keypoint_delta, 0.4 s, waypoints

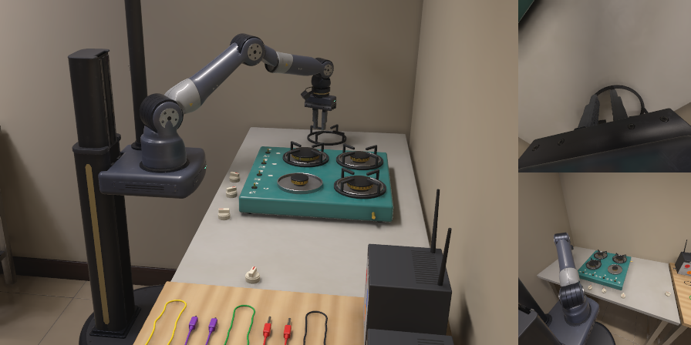R 228 731 2219, 0 100 -1, -85 0 52, 23. Base. Camera 1650, 0 38 92, 100 0 0

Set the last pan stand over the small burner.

R503512534499499497504499505 B500500500
